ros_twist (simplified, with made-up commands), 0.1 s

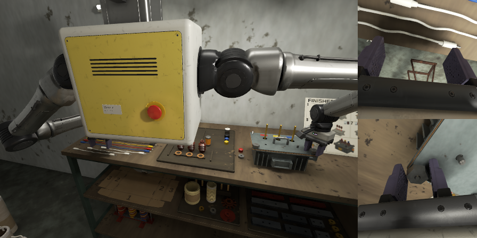R 331 -617 124, 0 0 -100, 77 64 0, 37. L 311 440 61, 0 0 -100, 0 -100 0, 94. Base. Camera -451 -207 573, 90 22 -38, 22 -97 -4

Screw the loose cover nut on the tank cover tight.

right_twist: {linear: {x: 0.005, y: -0.004, z: -0.001}, angular: {x: 0.00, y: 0.00, z: 2.13}}
right_gripper: {position: 0.037}
left_twist: {linear: {x: 0.000, y: 0.000, z: 0.000}, angular: {x: 0.00, y: 0.00, z: 0.00}}
left_gripper: {position: 0.094}
cmd_vel: {linear: {x: 0.000, y: 0.000}, angular: {z: 0.00}}
